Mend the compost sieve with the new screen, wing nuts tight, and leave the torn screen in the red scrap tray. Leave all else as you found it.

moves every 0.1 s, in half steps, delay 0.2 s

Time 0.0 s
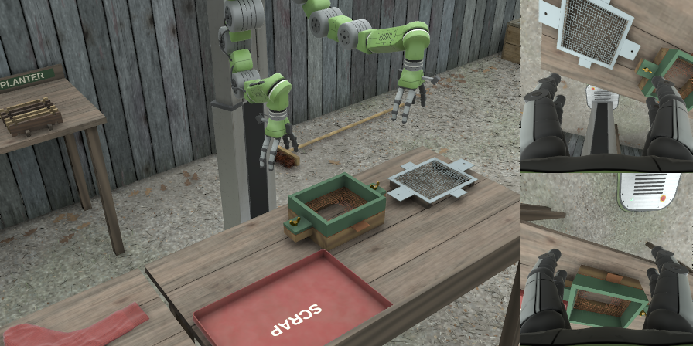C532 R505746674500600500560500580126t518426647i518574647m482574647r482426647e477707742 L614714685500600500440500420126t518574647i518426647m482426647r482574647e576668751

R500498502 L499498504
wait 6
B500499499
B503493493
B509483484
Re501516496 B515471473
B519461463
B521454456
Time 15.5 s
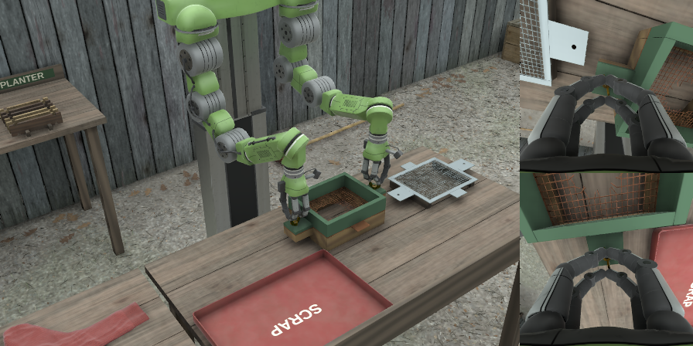C532 R514763612500600500537500407000t519494646i518507646m482505646r482492646e466729666 L584763658500600500423500436000t518505646i518492646m482492646r482505646e542709722

R498502501500582500500 L500502502500568500500
R500512502500548500500 L500512502500538500500
R500520502498510500500 L500522502498508500500
R498518501498468500500 L500518502498476500500
R498508501500434500500 L500508502500446500500
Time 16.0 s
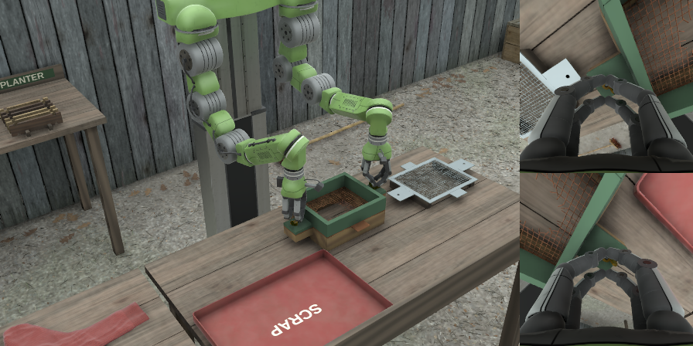C532 R514765612500600501467501406000t519494646i518507646m482505645r482492646e466730666 L584765658500600500400500496000t518505646i518492646m482492646r482505646e541707722

R498502501500408500500r500504498 L498502501500416500500
R500502502500390500500t499508497i500488495m500488495r500512495 L498502501500392500500t500498499
R498500501500382500500t499513493i500480489m500480489r500520489 L498502501500382500500
R498500501500380500500t500515492i500478488m500478488r500522488 L500502502500380500500
R498500501500380500500 L500502502500378500500
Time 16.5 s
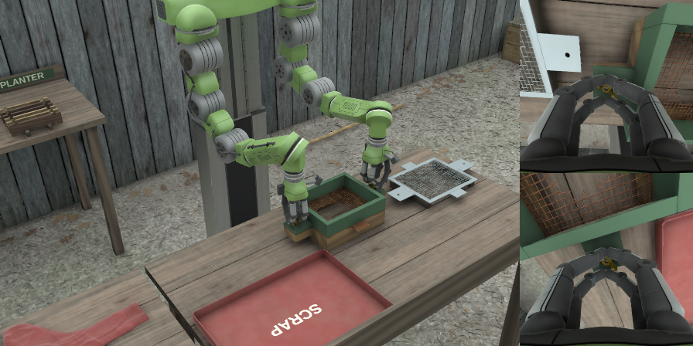C532 R514767612500600500542500409000t519495646i518507646m482504645r482493646e466730666 L584767658500600500426500433000t518505646i518492646m482492646r482504646e541711722

R500500502500380500500 L498502501500378500500
R500500502500382500500 L498502501500378500500m500503499r500497499
R500500502500380500500i500478488m500479489r500522489 L500500502500378500500
R500500502500382500500t500515493m500478489 L500500502500380500500m500503498r500498498
R500498502500380500500r500523489 L498500501500380500500
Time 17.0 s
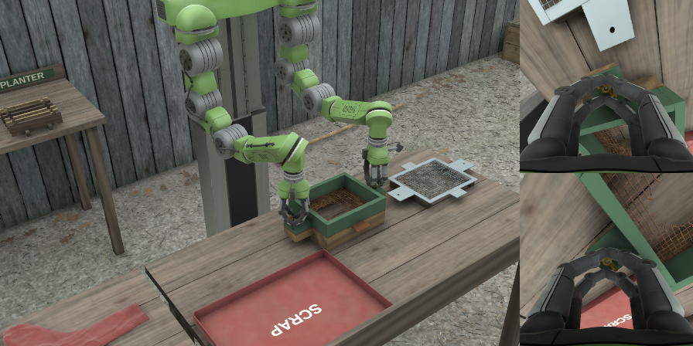C532 R514767612500600500600500498000t519496645i518506646m482503645r482493645e465726667 L584767658500600500529500404000t518505646i518492646m482491646r482504646e542716722

R499500504500380500500r500523488 L498500501500380500500
R499500504500380500500 L500500502500380500500
R497500503500382500500 L500500502500382500500m500503499
R498500501500382500500 L500500502500380500500
R498500501498382500500 L498500501500382500500
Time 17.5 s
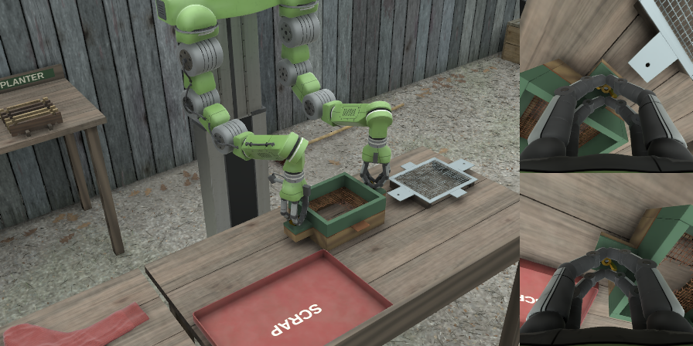C532 R514767612500600501545499589000t519496646i518506646m482502646r482492646e464722668 L584767658500600500599500485000t518505646i518492646m482491645r482504645e542721721

R498500501498380500500 L498500501500382500500
R498500501500380502500 L500500502500380500500
R498500501500380502500e502492499 L500500502500380500500e503510497
R498500501500380500500 L500500502500380500500
R498500501500382498500 L500500502500380500500
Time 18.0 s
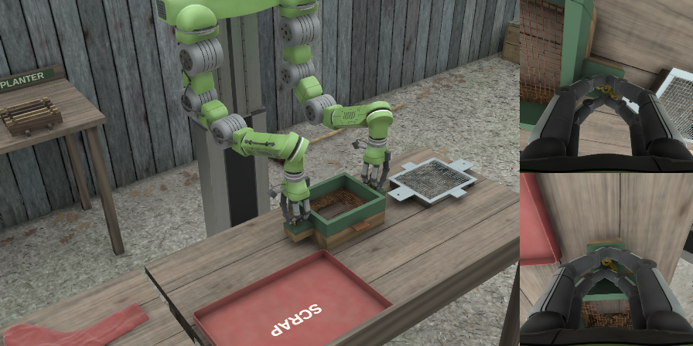C532 R514767612500600500439499579000t519496646i518506646m482502646r482492646e464717669 L584767658500600500557500582000t518505646i518492646m482491646r482504645e543726720

R498500500500380498500e498494500 L500500502500380500500e503508497
R498500500498380500500 L500498500500382500500
R498500500498380500500 L500500502500380500500
R498500500500382500500 L500500502498380500500
R498498500500382500500 L500500502500380500500
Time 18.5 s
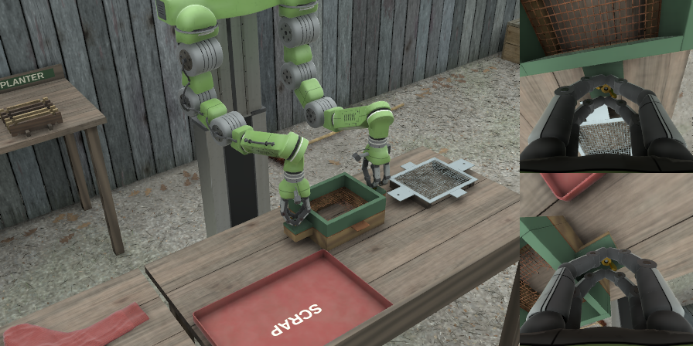C532 R514767612500600500402500479000t519496646i518506646m482502646r482492646e463715669 L584767658500600500451500587000t518505646i518492646m482491646r482504645e544728719

R498498500500384500500e498462501 L500500502500386500500
R500500502500398498500 L500498502500406500500
R500500502500418498500 L500498502500432500500
R500500502500452500500 L500500502500462500500r500497499
Ri500477488 Li500502499
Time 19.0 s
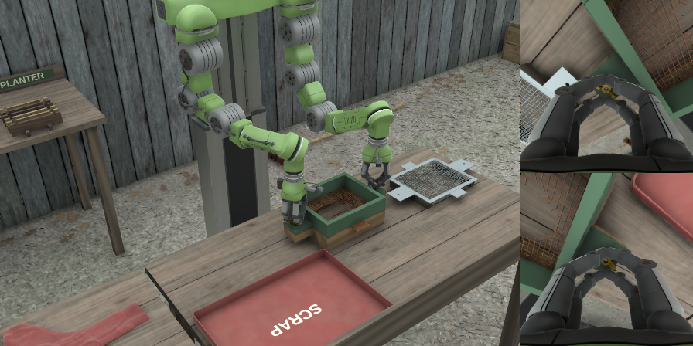C532 R514767612500600500467500406000t519497646i518507646m482502646r482492646e463708670 L584767658500600500400500506000t518505646i518492646m482491645r482505645e544732718

hold
R500500502500500500500t499510495i500484492m500485492r500517492
Rt499506497i500489495m500491495r500511495
R500498502500506500500 L500498502500504500500
R500492502500534500500 L500492502500528500500
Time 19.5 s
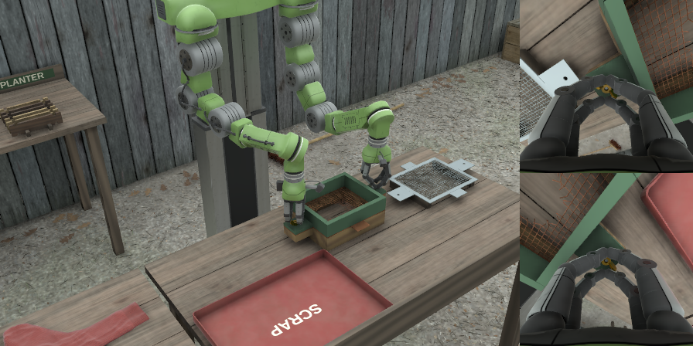C532 R514767612500600500480500402000t519497646i518507646m482502646r482492646e463707670 L584767658500600500400500495000t518505646i518493646m482491645r482505645e544733718

R500484502498566500500t500506497 L500486502500556500500
R500480502498594500500t500508496i500486494m500487494r500514494 L498482501500586500500m500504499
R498480501500610500500t500510496i500484493m500485493r500516493 L498480501500608500500
R498486501500618500500t500511494i500482491m500483491r500518491 L498484501500618500500
R498496501500620500500t500513494i500480490m500481490r500520490 L498492501500620500500
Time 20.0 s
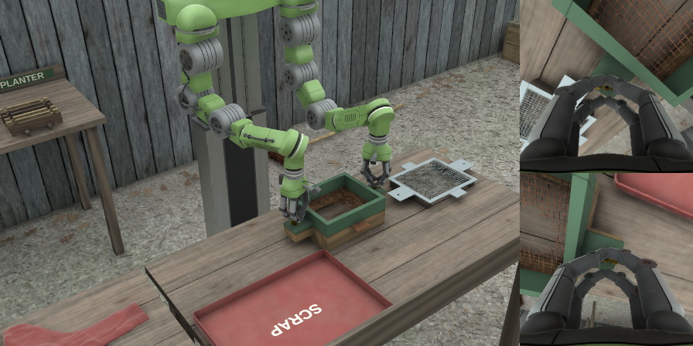C532 R514764612500600500432500427000t518496646i518507646m482503646r482492646e463708670 L584764658500600500410500544000t518505646i518492646m482492646r482505645e544730718

R500500502500620500500t500514492i500478488m500479488r500522488 L500498502500618500500
R500498500500618500500t500512494i500481490m500482490r500520490 L500500502500618500500
R500498502500618500500t500504497i500492496m500492496r500509496 L500500502500618500500i500503499r500496499
R500500502500620500500t500501499i500497498m500497498r500504498 L500498502500620500500
R498500501500618500500t500501499m500497498 L498498501500618500500
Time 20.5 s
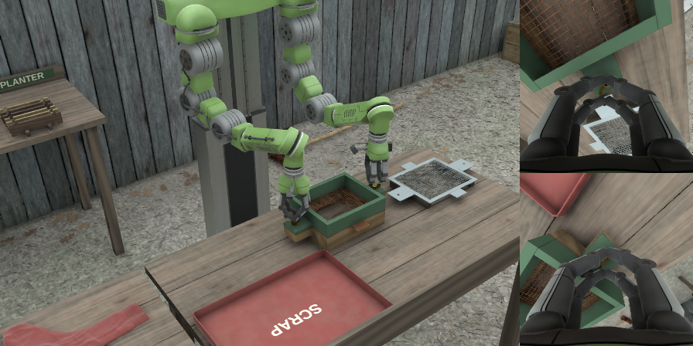C532 R514763612500600500405500530000t518496646i518507646m482503646r482493646e464713669 L584763658500600500500500600000t518505646i518492646m482492646r482505645e544725719

R498500501500618500500m500497498r500504498 L498498501500618500500
R500498502500620500500r500504498 L500500502500618500500
R500498502500618500500t500502499 L500498500500618500500
R500498502500618500500 L500498502500620500500t500497499
R498500501500620500500 L498498501500620500500
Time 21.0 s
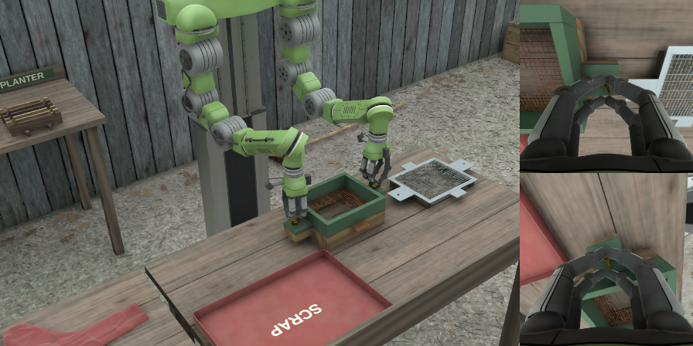C532 R514763612500600500486500599000t518494646i518507646m482505646r482492646e464719668 L584763658500600500590500543000t518505646i518492646m482492646r482505646e543720720

R498500501500618500500 L498500501500618500500
R498500501500618500500t500502499 L498498501498618500500
R498498500500618500500 L500498502500618500500
R500498500500618500500r500503498 L500498502500618500500
R500498502500620500500m500497498 L498500501500620500500
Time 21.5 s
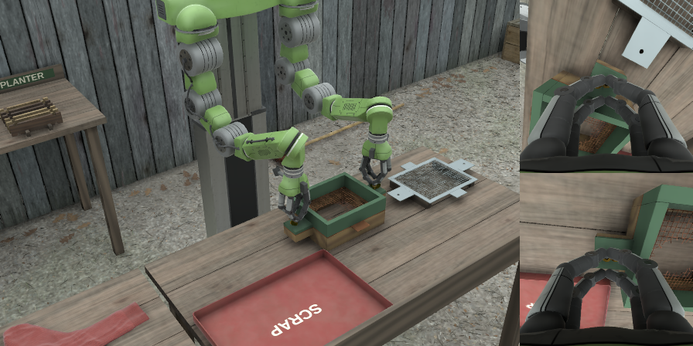C532 R514763612500600500583500556000t518494646i518507646m482505646r482492646e465724667 L584763658500600500578500438000t518505646i518492646m482492646r482505646e542715722

R500498502500618500500 L500500502500620500500e497460503
R498498501500620500500 L500498502500620500500e500470502
R498500501500620500500m500497499 L498498501498618500500
R498500501500618500500 L498500501500618500500e500502500
R500496502500618498500 L500496502500618500500e503502497
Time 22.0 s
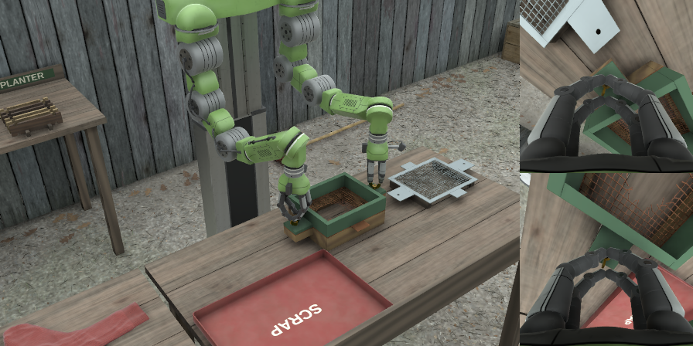C532 R514763612500600500586500449000t518494646i518507646m482505645r482492646e466728666 L584763658500600500477500403000t518505646i518492646m482492646r482505646e542708722

R500500502500620498500 L500498502500620500500
R498500501500616500500 L498498501500616500500
R498498501500604500500 L498498501500598500500
R498500501500584500500 L500500502500572500500
R500510502500548500500e498500501 L500514502500540502500
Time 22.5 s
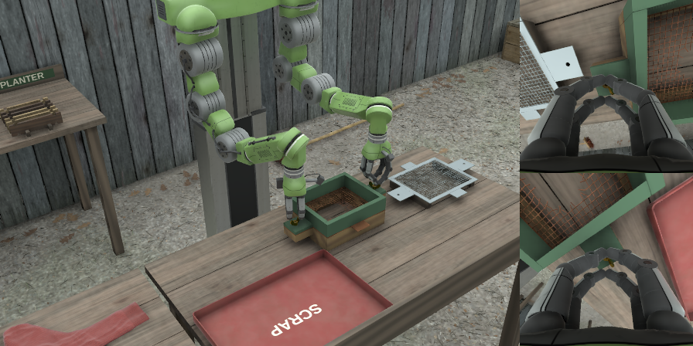C532 R514763612500600500495500400000t518494646i518507646m482505646r482492646e466728666 L584763658500600500403500475000t518505646i518492646m482492646r482505646e541707723

R500522502500510500500 L500524502500510500500
R500520502498468500500 L500518502500474500500
R500508502498434500500 L498508501500442500500
R498500501500406500500r500504499 L498502501500412500500
R498500501500388500500t500506497i500490496m500491496r500510496 L498502501500392500500m500503499
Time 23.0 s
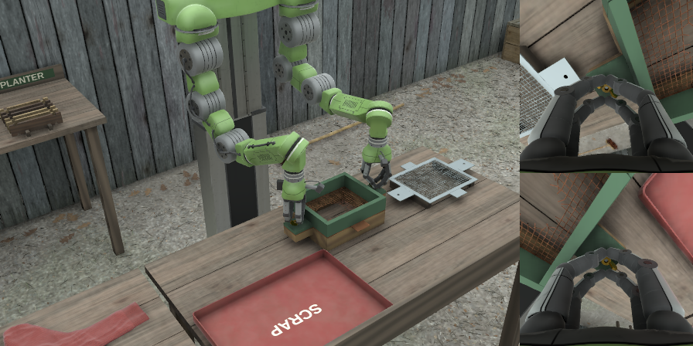C532 R514767612500600500482500402000t518494646i518507646m482504646r482492646e466729666 L584767658500600500401500486000t518505646i518492646m482492646r482505646e541707722

R498500501500382500500t500508496i500487494m500487494r500514494e498494500 L500502502500382500500r500497499e500514498
R498500501500380500500t500510495i500484492m500485492r500516492 L500502502500380500500
R498500501500382500500t500511494i500482491m500483491r500518491 L498502501500380500500
R500500502500380500500t500513494i500480490m500481490r500520490 L498500501500378498500
R500500502500380500500t500514493i500478489m500479489r500522489 L500500502500380500500t500498499
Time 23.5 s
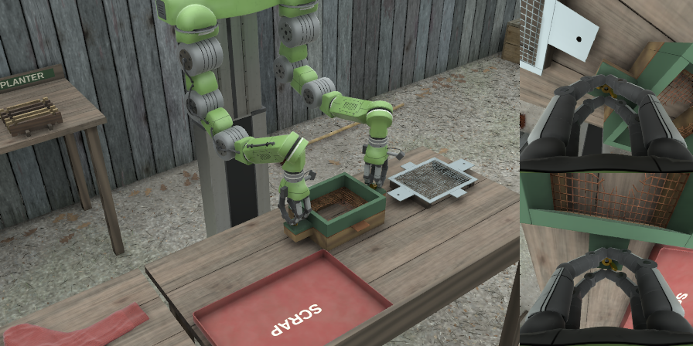C532 R514767612500600500577500436000t519496645i518507646m482504645r482493645e465727667 L584767658500600500461500408000t518505646i518492646m482491646r482504646e542711722

R500500502500382500500 L500500502500380500500
R500500502500382500500t500515492i500478488m500478488r500523488 L498500501500380500500r500498499
R497500503500380500500t500515493 L498500501500380500500
R497500503500380500500 L498500501500380500500
R498500501500380502500 L500500502500380500500
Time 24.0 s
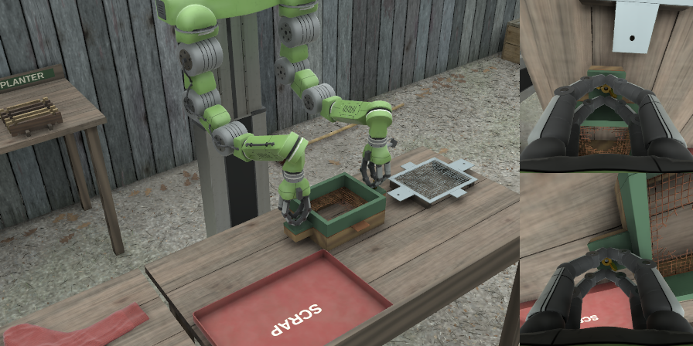C532 R514767612500600500595500530000t519496645i518506646m482503645r482493646e464723668 L584767658500600500557500418000t518505646i518492646m482491646r482504646e542716722

R500500502500382502500r500523488 L500500502500382500500
R498500501500382500500 L500500502500380500500
R498500501500380500500 L498500501500380500500
R498500501500380500500 L500500502500380500500
R498500501500380500500 L500500502500380500500
